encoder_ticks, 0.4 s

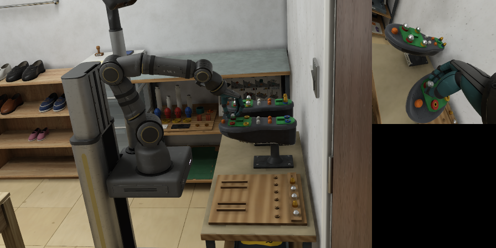R joints -19 -27 -16 129 12 46 -33, 370 57 194, -1 0 -100, 87 50 -1, 20, tips 12 23 105, 20 56 105, 5 55 105. Torso joints 406. Base. Camera 515 -1448 790, -20 90 -38, 98 17 -11
1834,1736,1871,3512,2189,2566,1669,20,12,23,105,20,56,105,5,55,105,406,0,0,2048

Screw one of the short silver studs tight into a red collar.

1594,1927,1539,3333,2397,2882,989,11,12,29,105,20,51,105,5,51,106,406,0,0,2048
